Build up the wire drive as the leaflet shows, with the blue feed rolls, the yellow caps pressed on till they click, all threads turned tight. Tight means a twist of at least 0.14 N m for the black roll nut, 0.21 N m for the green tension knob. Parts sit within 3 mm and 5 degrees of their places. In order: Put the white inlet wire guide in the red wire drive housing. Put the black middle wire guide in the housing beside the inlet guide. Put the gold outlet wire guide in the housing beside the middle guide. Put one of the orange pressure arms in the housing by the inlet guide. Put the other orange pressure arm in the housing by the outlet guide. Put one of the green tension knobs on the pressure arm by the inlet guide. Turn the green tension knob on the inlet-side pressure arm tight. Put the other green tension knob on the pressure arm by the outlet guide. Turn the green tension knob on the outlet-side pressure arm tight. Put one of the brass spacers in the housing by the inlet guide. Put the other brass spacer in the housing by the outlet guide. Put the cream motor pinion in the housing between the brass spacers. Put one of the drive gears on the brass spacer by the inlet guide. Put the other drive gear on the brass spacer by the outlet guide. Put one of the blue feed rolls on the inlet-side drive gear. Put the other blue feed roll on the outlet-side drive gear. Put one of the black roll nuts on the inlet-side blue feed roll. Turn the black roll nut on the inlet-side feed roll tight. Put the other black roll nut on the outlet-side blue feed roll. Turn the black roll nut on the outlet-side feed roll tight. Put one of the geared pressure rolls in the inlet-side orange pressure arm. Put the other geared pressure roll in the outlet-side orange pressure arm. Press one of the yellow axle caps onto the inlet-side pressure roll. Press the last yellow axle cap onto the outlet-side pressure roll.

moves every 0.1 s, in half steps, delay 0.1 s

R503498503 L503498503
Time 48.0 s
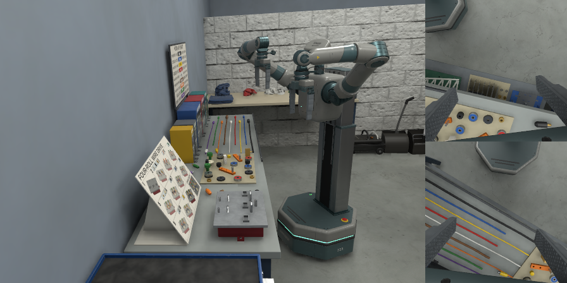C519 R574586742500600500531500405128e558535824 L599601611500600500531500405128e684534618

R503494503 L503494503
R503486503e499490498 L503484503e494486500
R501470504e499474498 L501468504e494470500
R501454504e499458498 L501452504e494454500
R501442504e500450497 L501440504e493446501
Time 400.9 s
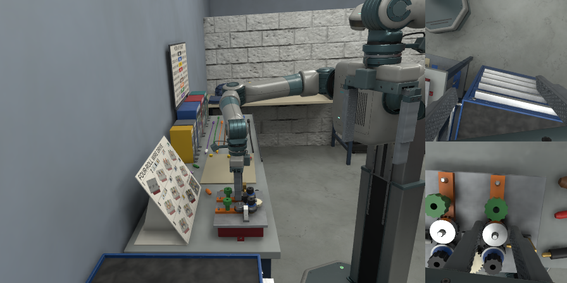C519 R516650514500600500516500599046e520567598 L578564400500600500530500405128e663496407

hold
hold
R503496500
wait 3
R501476502
R501452504
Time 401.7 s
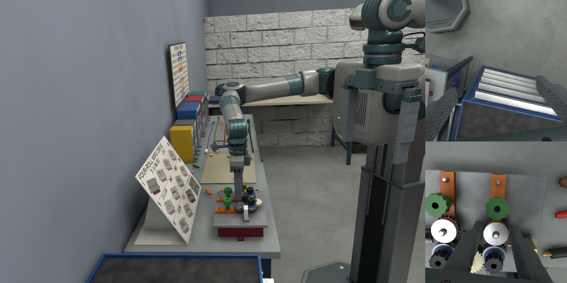C519 R516650514500600500516500599046e520567598 L578564400500600500530500405128e663496407

R500420513
R502404530
R500422571
R500458611
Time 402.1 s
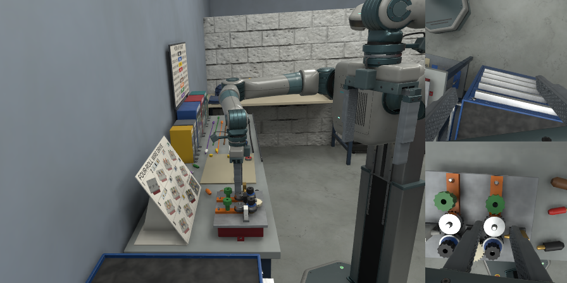C519 R516637516500600500516500599046e520559603 L578564400500600500530500405128e663496407

R499492643e504490631
R498508654
R497514657
R500518655500500500486
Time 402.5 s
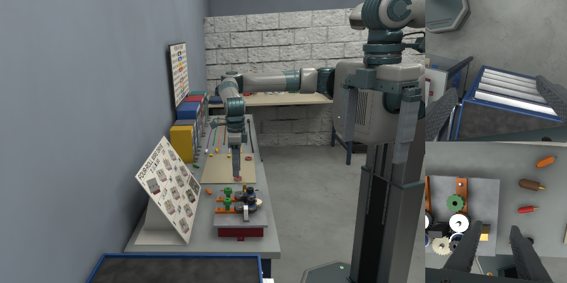C519 R516635539500600500516500599046e521558627 L578564401500600500530500405128e663496407

R502516653
R500516655
R499516656502500499500e555506635
R499516656e563502633
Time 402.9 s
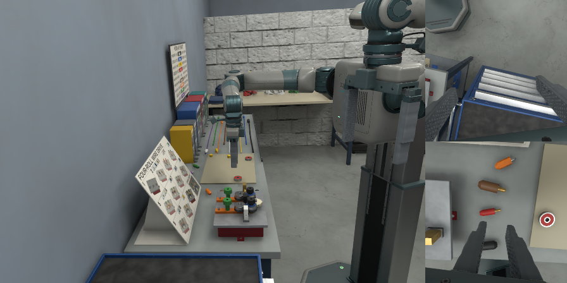C519 R515638565499600499516501599032e529560652 L578564400500600500530500405128e663496407

R499516656e571502626
R499516653e578504623
R499516653e586506619
R499516653e589506608
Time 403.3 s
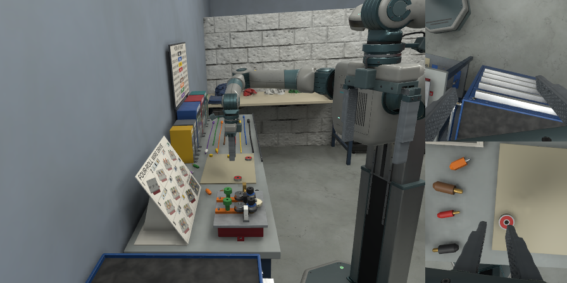C519 R515641591500600500516501599032e543560674 L578564400500600500530500405128e663497407

R500516655e594506601
R500516655e595502593
R500518655
R499516653
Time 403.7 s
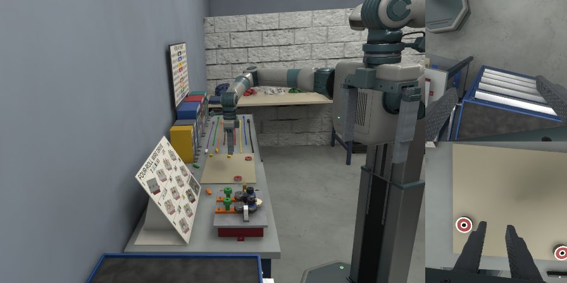C519 R514644618500600500516500599032e560561692 L578564401500600500530500405128e663497407

R498516652
R499520650
R500526642
R500532626
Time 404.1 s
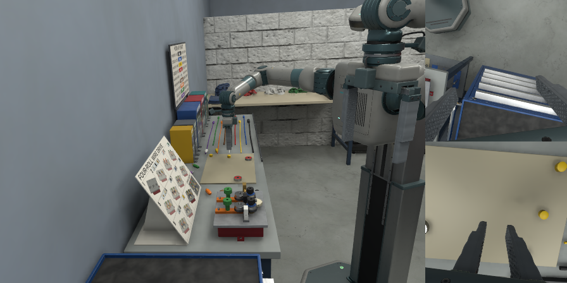C519 R514648643500600500516500599032e576562702 L578564401500600500530500405128e663497407

R499534603
R502534582
R501528560
R503520540
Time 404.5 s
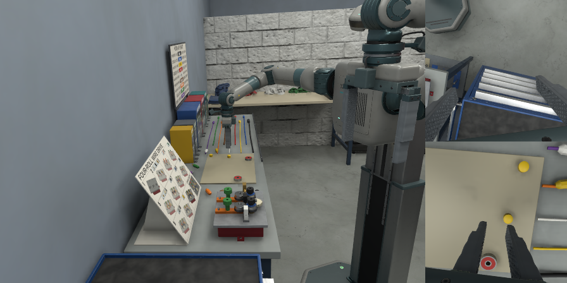C519 R514654661500600500516500599032e583563706 L578564401500600500530500405128e663497407

R501510520
R502504509
hold
hold
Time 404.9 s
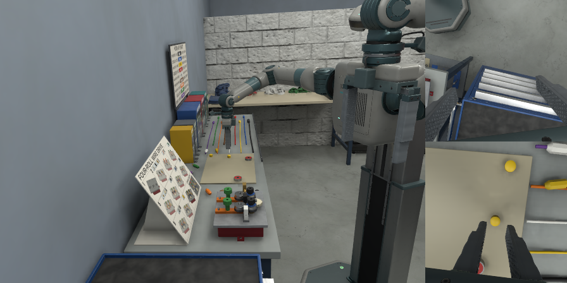C519 R514656665500600500516500599032e584563706 L578564401500600500530500405128e663497407

hold
hold
hold
R502498496
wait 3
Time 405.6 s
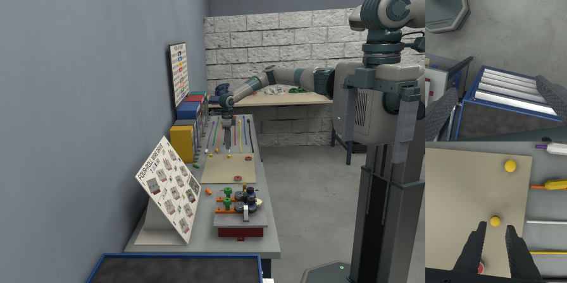C519 R514656664500600500516500599032e583563706 L578564401500600500530500405128e663497407

hold
R504518499
R506538498
R506558498
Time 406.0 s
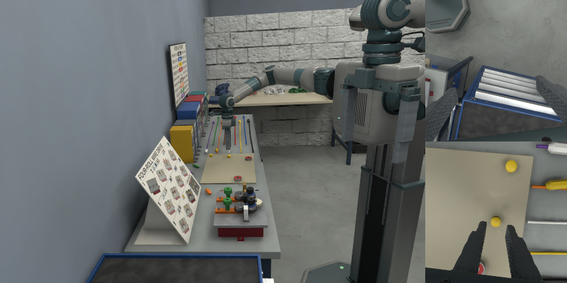C519 R514659664500600500516500599032e583563706 L578564401500600500530500405128e663497407

R503562497
R503554500
R502540499
R503522500
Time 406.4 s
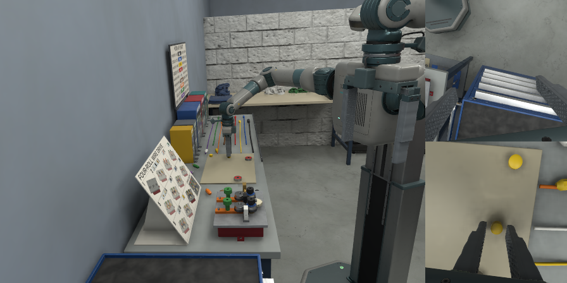C519 R514668664500600500516500599032e580565704 L578564401500600500530500405128e663497407

Re489496496
hold
hold
hold
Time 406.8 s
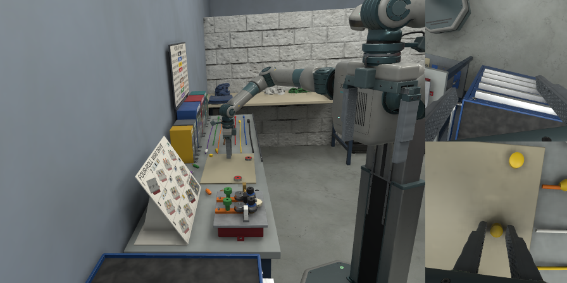C519 R514670664500600500516500599032e579564704 L578564401500600500530500405128e663496407

hold
R500498500500500500468
hold
hold
hold
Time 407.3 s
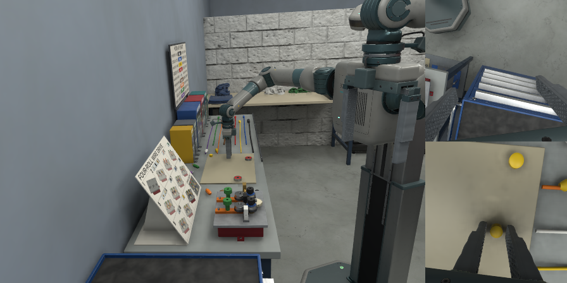C519 R514670664500600500516500599032e579564704 L578564401500600500530500405128e663496407

hold
hold
hold
hold
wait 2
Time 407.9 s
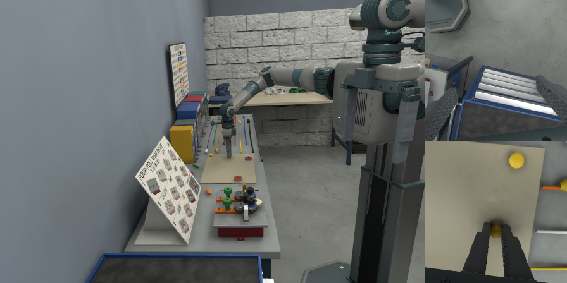C519 R514670664500600500516500599018e579564704 L578564401500600500530500405128e663496407

R503476500
R503450500
R503414497
R504390489
R503386458
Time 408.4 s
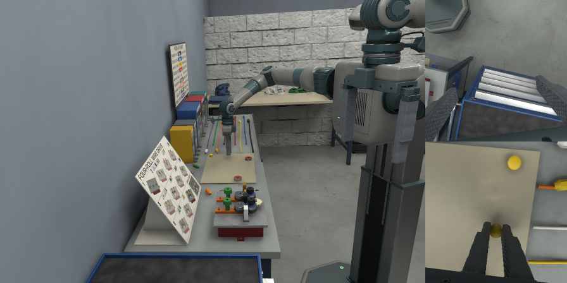C519 R514661664500600500516500599018e583562706 L578564401500600500530500405128e663496407

R502398422
R504430384
R501458360
R504478347
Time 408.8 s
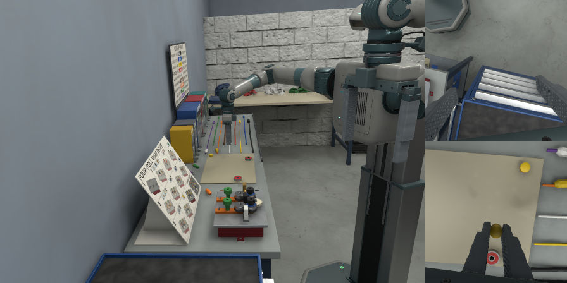C519 R514645650500600500516500599018e576561703 L578563401500600500530500405128e663496407

R504484344e400496438
R507484344e395492429
R507484344e395492416
R507486344e394492409
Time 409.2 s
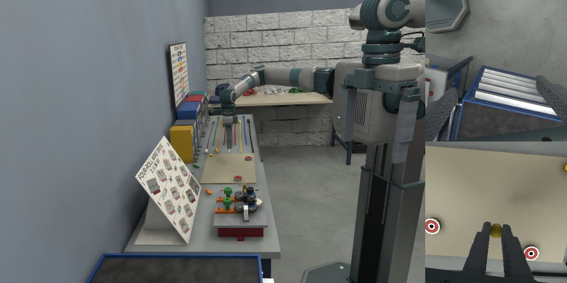C519 R514643624500600501516499599018e559561691 L578564401500600500530500405128e663496407

R504484344
R503486343
R504486344
R504486344
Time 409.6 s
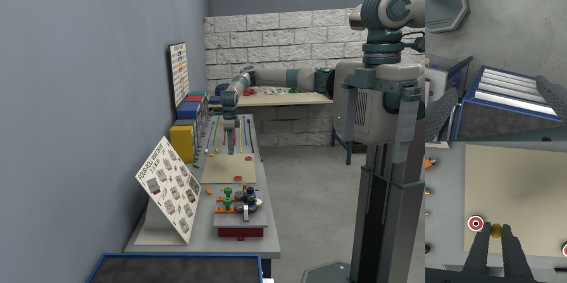C519 R514640597500600501516499599018e542560673 L578564401500600500530500405128e663496407

R505484346e417496369
R505484346e426494364
R504484344e433492357
R502486346e443496356
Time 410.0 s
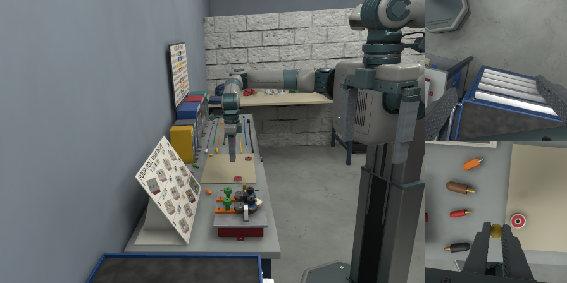C519 R515638571500600501516499599018e528559650 L578564400500600500530500405128e663496407

R502486346e452496352
R504486347e462496351
R504484347
R504484347
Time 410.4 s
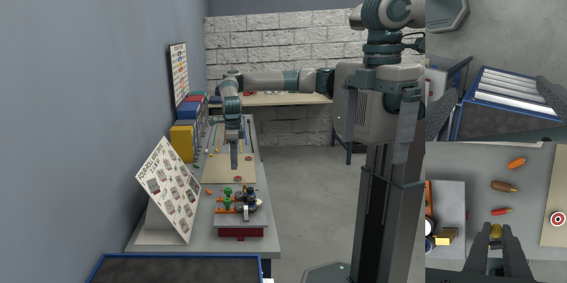C519 R515636544501600501516499599018e521558624 L578564400500600500530500405128e663496407

R505484346
R505484346
R504486347
R501490357
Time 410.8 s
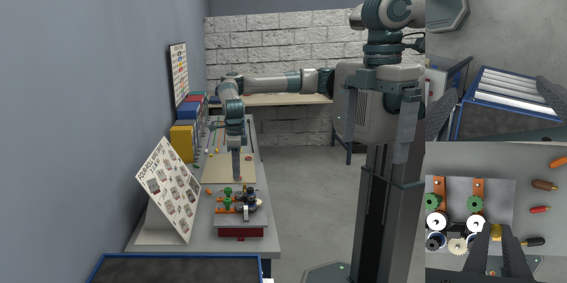C519 R515633517501600501516499599018e520558598 L578564400500600500530500405128e663496407

R502500372
R502520404
R502540438
R501546470
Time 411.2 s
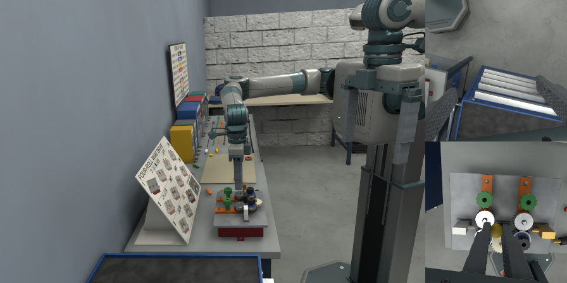C519 R516635496501600501516499599018e524560579 L578564400500600500530500405128e663496407

R501540492
hold
R501510504
hold
